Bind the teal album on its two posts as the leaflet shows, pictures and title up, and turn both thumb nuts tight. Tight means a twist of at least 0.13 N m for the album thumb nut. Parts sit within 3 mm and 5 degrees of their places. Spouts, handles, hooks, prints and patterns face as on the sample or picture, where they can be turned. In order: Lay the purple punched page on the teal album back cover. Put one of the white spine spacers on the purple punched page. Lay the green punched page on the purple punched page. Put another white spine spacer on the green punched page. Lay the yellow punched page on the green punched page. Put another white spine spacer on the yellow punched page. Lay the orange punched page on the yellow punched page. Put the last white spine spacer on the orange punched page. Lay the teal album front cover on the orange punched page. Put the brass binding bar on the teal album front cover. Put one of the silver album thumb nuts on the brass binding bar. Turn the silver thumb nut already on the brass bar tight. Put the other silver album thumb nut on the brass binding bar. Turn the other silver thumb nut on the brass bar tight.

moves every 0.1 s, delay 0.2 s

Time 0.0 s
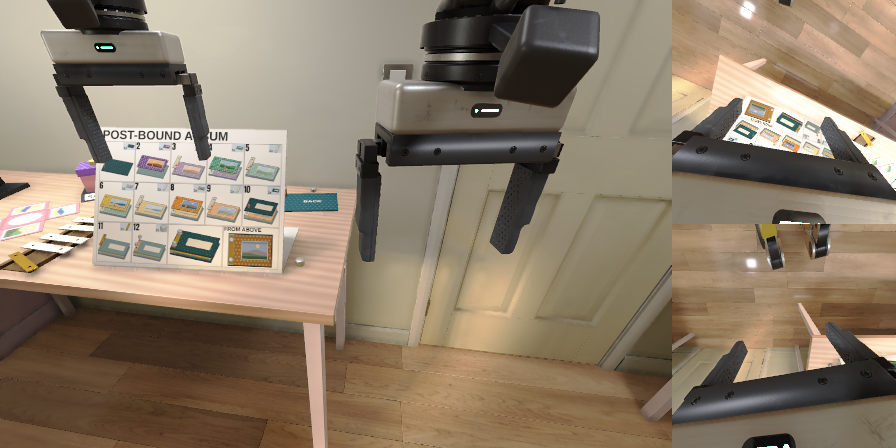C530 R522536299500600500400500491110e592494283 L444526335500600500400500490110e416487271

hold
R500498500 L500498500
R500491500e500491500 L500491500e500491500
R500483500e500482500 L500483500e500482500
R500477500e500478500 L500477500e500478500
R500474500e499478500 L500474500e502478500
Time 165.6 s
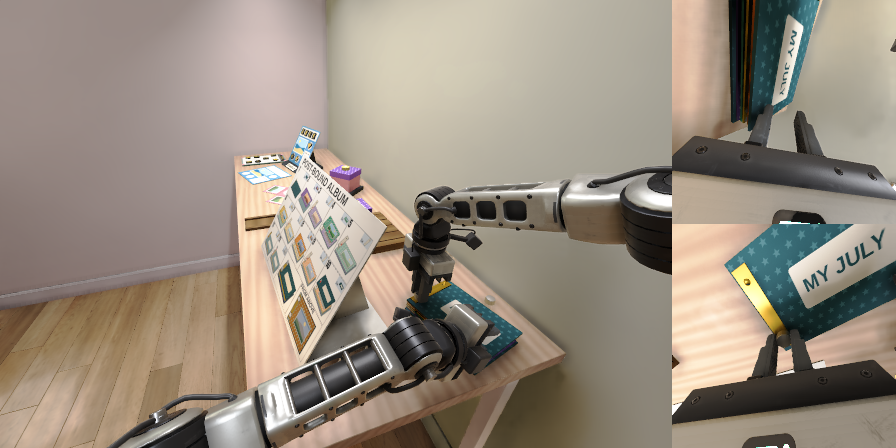C530 R546610363500600501513501401019e580530304 L568606333578546542541411521030e460585279

R500500500500552500500
R500500500500532500500
R500500500500511500500
R500500500500502500500
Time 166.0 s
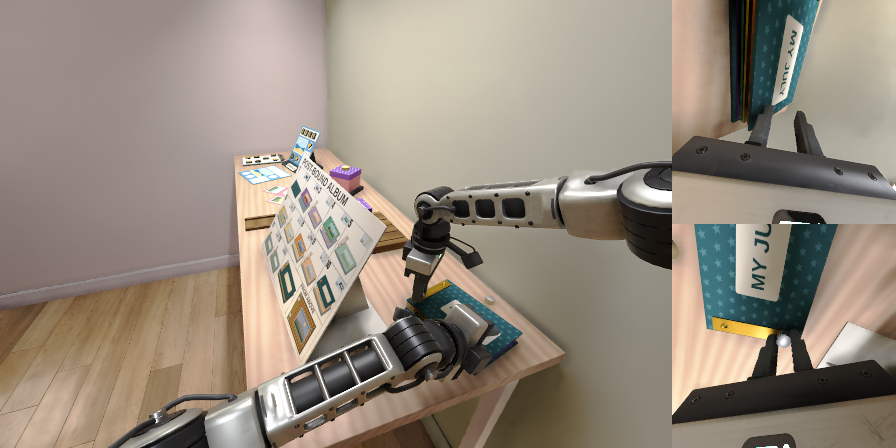C530 R546610363500600500437500422019e579529305 L568606333578546542541411522030e460585278

hold
R500500500500499500510
R500500500500496500500
R501500500500491500500
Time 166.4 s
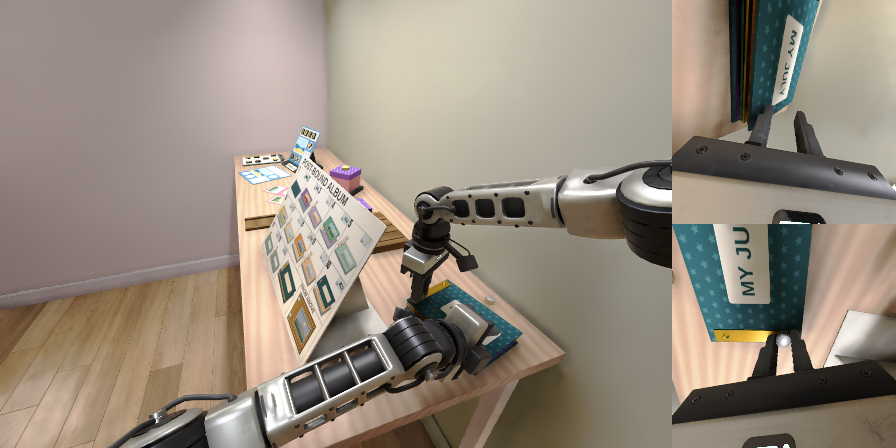C530 R546610363500600500429500429019e579529305 L568606333578546542541411522030e460585278

R501500500500477500500e499499501
R500500500500462500500
R500500500500453500500
R501501500499449500500
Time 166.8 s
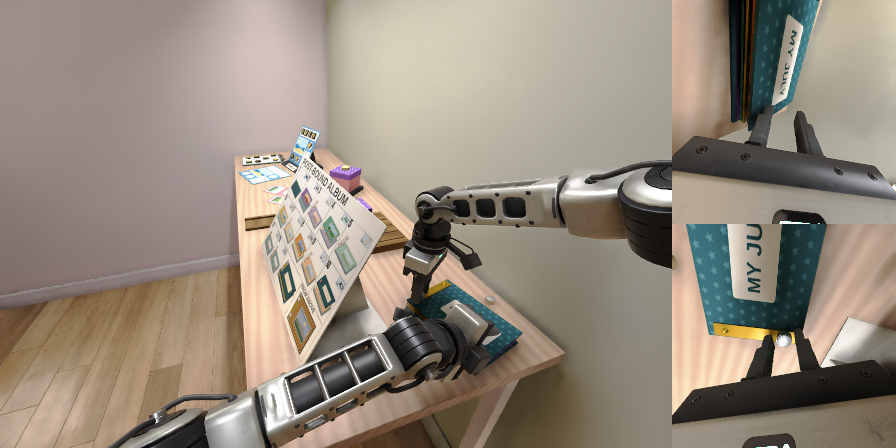C530 R546610363500600500443500418029e579529305 L568606333578546542541411521030e460585279

R500501501500447500500
R500500501500446500500
R501500500500446500500
R500501500500447500500
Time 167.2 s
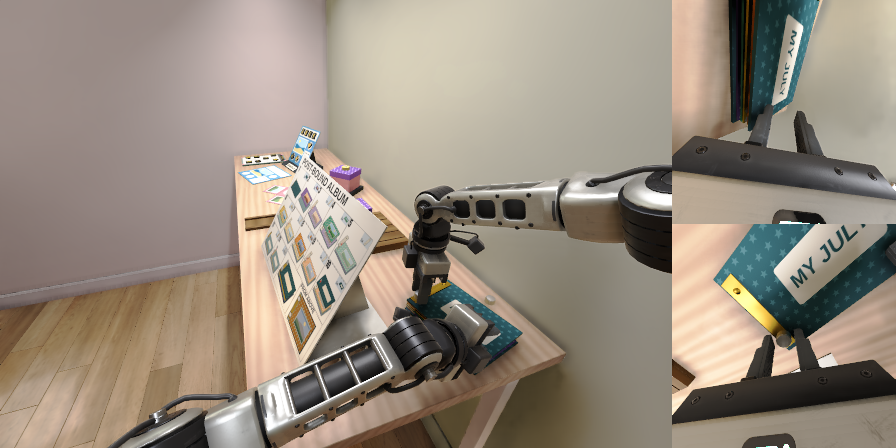C530 R546610363500600500514500401029e580530304 L568606333578546542540411522030e460585278

R500501500500447500500
R500500500500446500500
R500500501500446500500
R500500500500447500500e500499500
